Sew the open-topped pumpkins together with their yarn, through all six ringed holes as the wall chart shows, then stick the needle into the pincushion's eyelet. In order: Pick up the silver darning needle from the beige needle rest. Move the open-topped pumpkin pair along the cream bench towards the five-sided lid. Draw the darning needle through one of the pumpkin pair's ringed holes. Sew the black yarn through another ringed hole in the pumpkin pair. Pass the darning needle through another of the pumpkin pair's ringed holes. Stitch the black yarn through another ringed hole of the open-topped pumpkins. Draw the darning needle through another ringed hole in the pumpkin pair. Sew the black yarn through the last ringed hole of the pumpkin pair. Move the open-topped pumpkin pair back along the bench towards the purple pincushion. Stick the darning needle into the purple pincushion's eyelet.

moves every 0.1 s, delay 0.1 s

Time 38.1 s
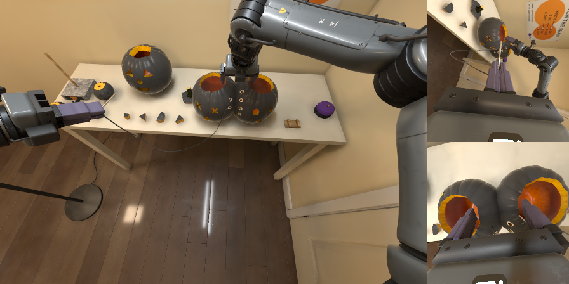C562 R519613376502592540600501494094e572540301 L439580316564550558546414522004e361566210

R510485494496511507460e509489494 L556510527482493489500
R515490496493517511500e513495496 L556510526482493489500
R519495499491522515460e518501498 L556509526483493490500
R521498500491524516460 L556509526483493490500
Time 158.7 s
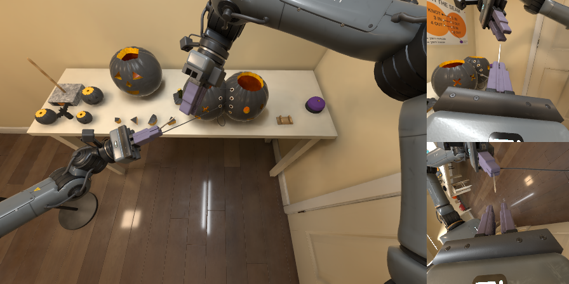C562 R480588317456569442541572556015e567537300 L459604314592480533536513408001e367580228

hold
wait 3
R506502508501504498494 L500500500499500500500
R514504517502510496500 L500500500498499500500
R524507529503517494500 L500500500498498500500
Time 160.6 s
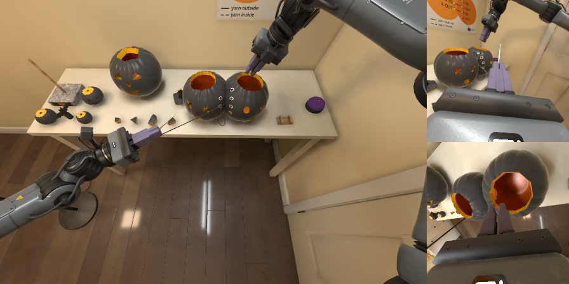C562 R530607376466593515591536479009e587545300 L459604314588490546545495411001e364576221

R502528508497500503500 L496500499494498501500
R500525508495498503500 L487498496493496501500
R499522508495497502500 L477495493490495502500
R496519505496498501500 L465493490486494502500
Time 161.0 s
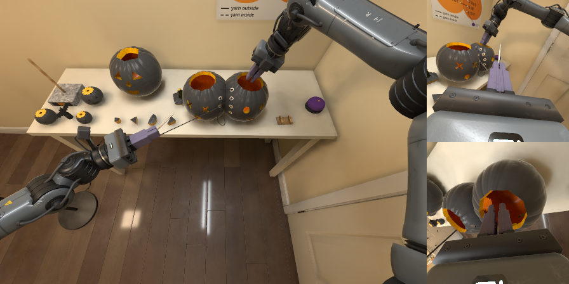C562 R531618381463593510590538477009e581552303 L455604313586496551550487414001e361573213

R495517503496499500500 L457491487484493502500
R495513503497499500500 L453491485483492502500
R495511503498499499500 L451490485482491503500
R497507502 L450490485481491503500
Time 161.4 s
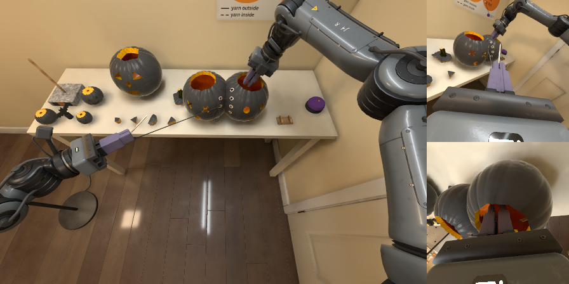C562 R529625382463593504590537477009e572555306 L435600307579513560560468427001e359571190

R498503500499500500500 L449490485481491502500
R500501500 L450490485482491502500
L452490484483492503500
L458490485486494503500
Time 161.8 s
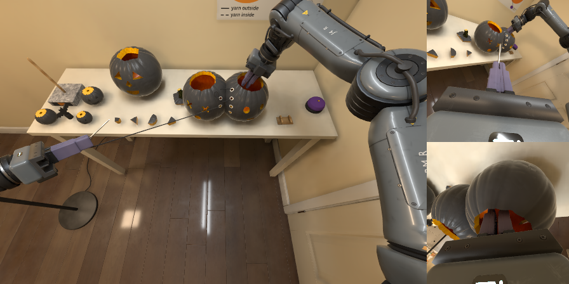C562 R529627383463593502590536477009e570556306 L413595300570532564570453447001e361573176

L465491487490496502500
R500500500 L474493488494498501500
L479493489e501504495
L482493490e501506496
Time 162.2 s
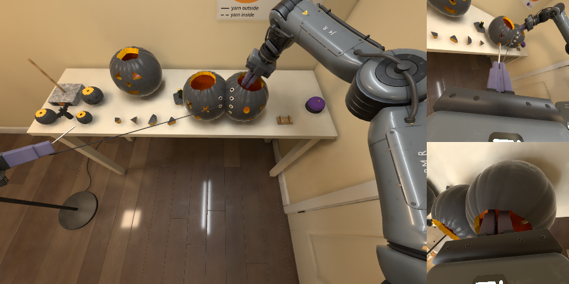C562 R528627383463593503590536477009e570556306 L399591294565542563574448458001e361574173

L484494490
L487496492
L491497495
L495498498
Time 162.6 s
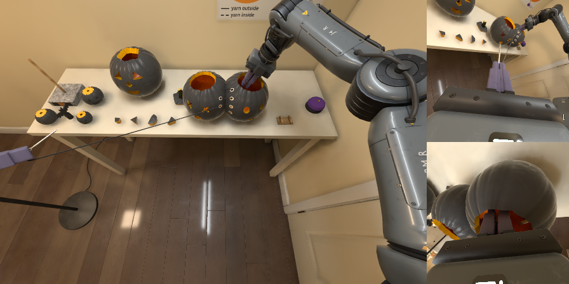C562 R528627383463593503590536477009e570556306 L393589291565542563574448458001e362575171

hold
hold
hold
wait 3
R500499499
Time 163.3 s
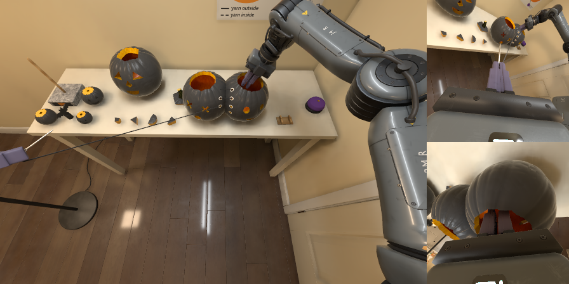C562 R529627383463593503590536477009e570556306 L391589290565542563574448458001e362575171

hold
R500500500
hold
L501500500
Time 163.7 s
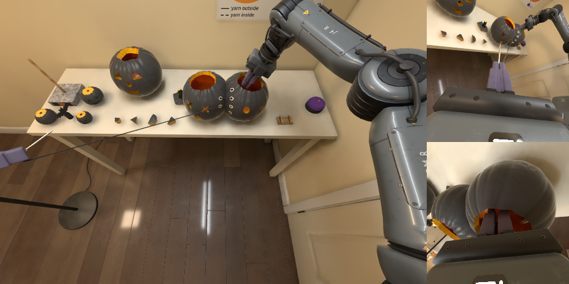C562 R529627382463593503590536476009e571556306 L392589290565542563574448458001e362575171

L508502502499499499500
L518506505499499498500
L534511510498498497500
L547513514497496495500
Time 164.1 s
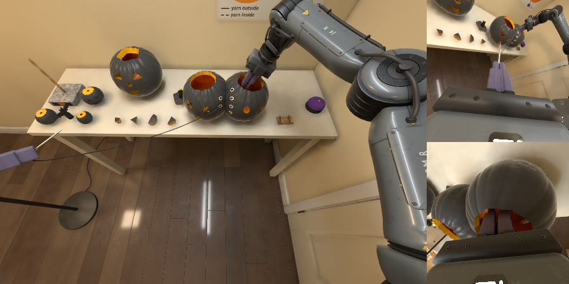C562 R528627382463593502590536477009e571556306 L400591293565542563573445460001e362575172

L554515516496495494500
L557516517496495494500
L558517517496495494500
L557517517496495493500
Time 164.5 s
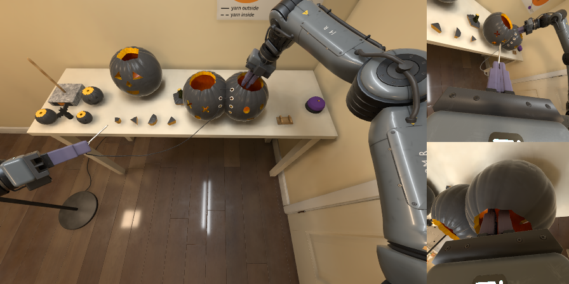C562 R529627382463593502590536477009e571556306 L422598299565540565571438468001e360573177

L557517517496495493500
L558517518497495494500e500484552
L558517518496495494500e504483559
L557516518496495493500
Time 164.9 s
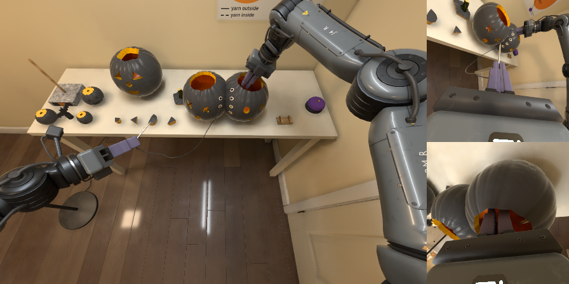C562 R529627382463593503590536477009e571556306 L450606308564538567566428478001e360565203

L558517517495494491500
L558517518494492490500
L558517518493491489500e527506567
L558517518492491487500e534510565
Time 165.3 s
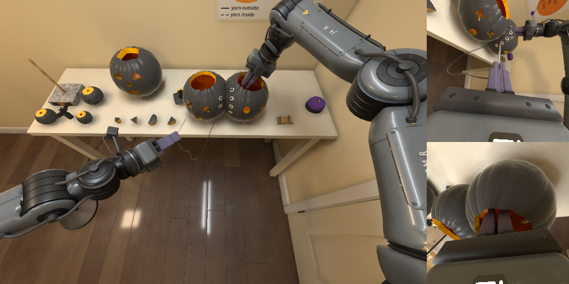C562 R529626382463593502590536477009e571556306 L476613316561535571556417492001e369566233

L557517518491490487500e538515560
L557516518492490487500e544522556
L553515519493491488500e544522546
L545514521494492490500
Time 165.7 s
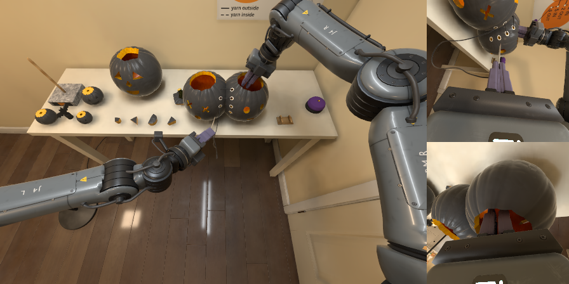C562 R529626382463593502590536477009e571556306 L498620323558533574540409508001e382572252

L532512524496495493500
L519509525497497496500
L509506521
L503504514
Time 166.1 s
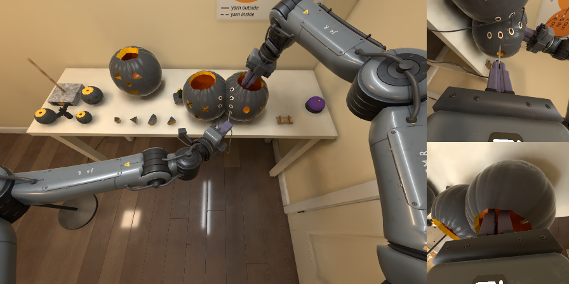C562 R529626382463593503590536477009e571556306 L511625334556532576531406517001e398580265

L501502507
L500500502
hold
hold
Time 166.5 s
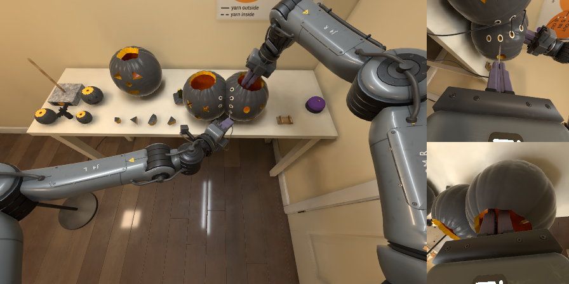C562 R529626382463593503590536477009e571556306 L511625336556532576531406517001e399580265

hold
hold
hold
hold
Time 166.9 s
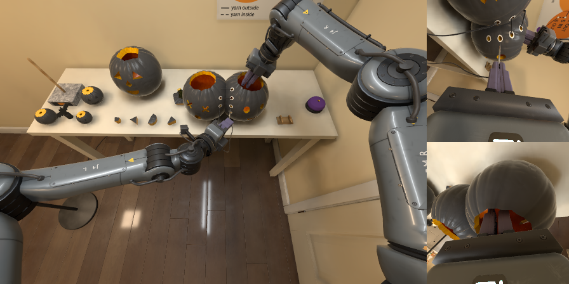C562 R529626382463593503590536477009e571556306 L511625336556532576531406517001e399580265

hold
hold
hold
hold
